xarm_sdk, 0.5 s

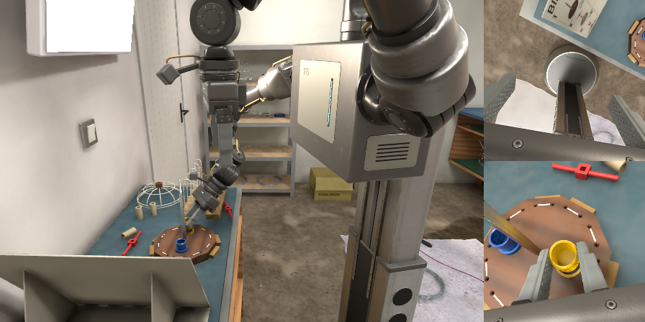R 455 -248 906, 68 21 -70, 29 -96 0, 30. L 380 160 1285, 0 0 -100, 0 -100 0, 110. Base. Camera 441 682 1451, -17 -92 -34, -98 19 -1
right.set_servo_cartesian([455.2, -248.0, 906.2, -179.7, -45.2, 16.4])
right.set_gripper_position(231)
left.set_servo_cartesian([380.2, 160.0, 1285.3, 179.9, 0.0, 0.1])
left.set_gripper_position(850)
base.move(0.0, 0.0, 0.0)

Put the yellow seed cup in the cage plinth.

right.set_servo_cartesian([455.3, -248.8, 901.9, -179.7, -45.2, 16.4])
right.set_gripper_position(0)
left.set_servo_cartesian([380.1, 160.1, 1285.3, 179.9, 0.0, 0.1])
